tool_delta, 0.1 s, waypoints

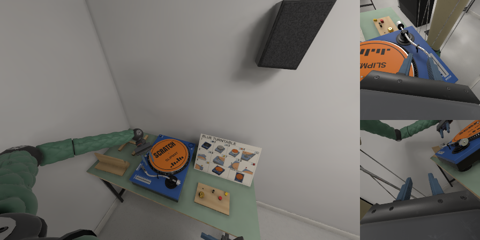R 97 723 70, -92 0 39, 35 43 83, 42. L -204 726 453, 47 55 -69, -86 11 -50, 38. Base. Head 9 39. Camera 925, 0 63 78, 100 0 0

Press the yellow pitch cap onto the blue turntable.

R500500500500500500500 L536445542489489518500 B500500500 E499500
